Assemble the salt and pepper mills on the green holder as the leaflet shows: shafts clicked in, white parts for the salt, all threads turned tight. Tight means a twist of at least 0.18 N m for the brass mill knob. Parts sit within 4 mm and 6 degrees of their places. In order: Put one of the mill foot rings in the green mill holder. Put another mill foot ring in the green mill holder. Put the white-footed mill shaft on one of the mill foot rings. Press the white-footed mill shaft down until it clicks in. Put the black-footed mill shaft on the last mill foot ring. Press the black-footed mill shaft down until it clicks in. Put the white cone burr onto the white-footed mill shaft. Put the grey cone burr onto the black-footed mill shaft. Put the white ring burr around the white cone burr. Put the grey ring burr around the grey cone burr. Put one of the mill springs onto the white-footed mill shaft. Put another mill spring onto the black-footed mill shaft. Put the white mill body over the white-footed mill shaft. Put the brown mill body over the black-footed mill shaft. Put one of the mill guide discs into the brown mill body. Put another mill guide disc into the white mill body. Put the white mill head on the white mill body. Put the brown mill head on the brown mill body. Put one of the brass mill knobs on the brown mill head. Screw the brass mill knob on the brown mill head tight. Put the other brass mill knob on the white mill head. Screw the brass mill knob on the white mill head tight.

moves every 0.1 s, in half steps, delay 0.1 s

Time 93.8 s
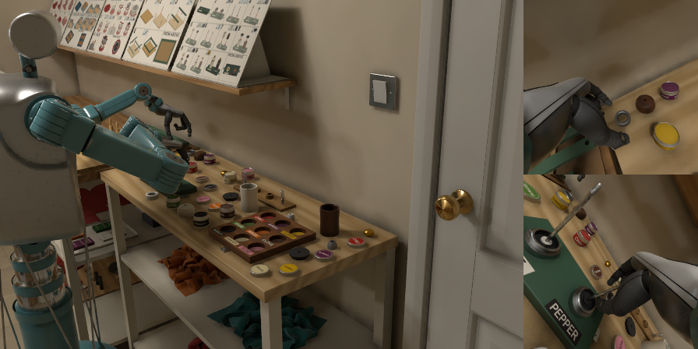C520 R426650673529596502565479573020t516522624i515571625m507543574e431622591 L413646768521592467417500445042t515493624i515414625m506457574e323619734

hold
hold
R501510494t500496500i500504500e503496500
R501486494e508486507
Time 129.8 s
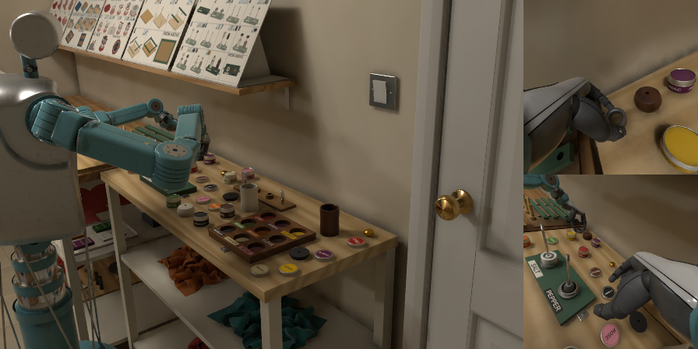C520 R439636658466592520551500586034t515513624i515581625m506543575e441606556 L421663770521592467417499445023t515480625i515428626m506457574e334620729

Lt501493499i501506499m500500497
L500498500
L499480498t500491499i500506499m500500497
L498460494t500492499m500500497
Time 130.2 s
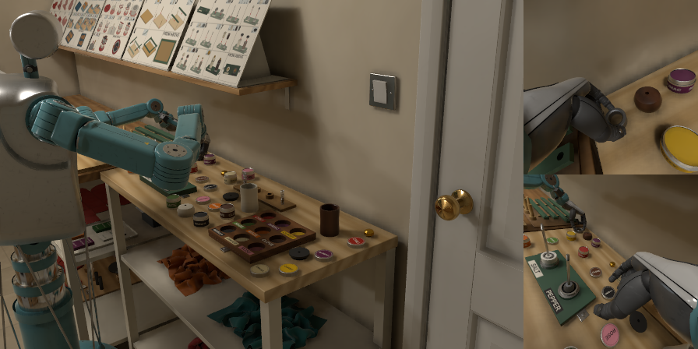C520 R439636658466592520551500586034t515513624i515581625m506543575e441606556 L421663770521592467417499445022t515480624i516429626m506457572e334620729

L496442478502500499500t500493499m500500497
L492434456503500498500i501507499m500500497
L490436430e453518508
L490442410500500497500m500500497e455520504
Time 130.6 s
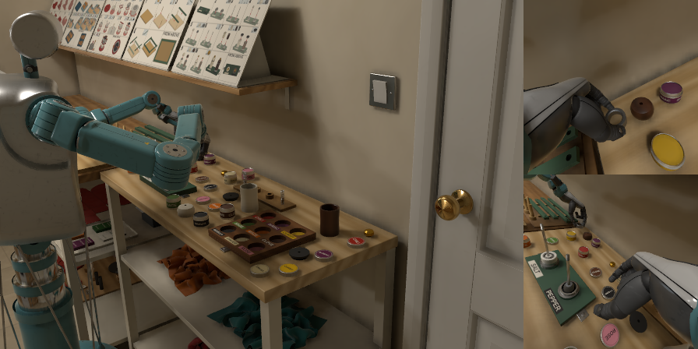C520 R439636658466592520551500586034t515513624i515581625m506543575e441606556 L421652765522592468417501445021t515479624i515429626m506457568e329621731

L493448398500504497500
L495452394502506496500
L496458392500510497500m500499498
L499460393499512498500
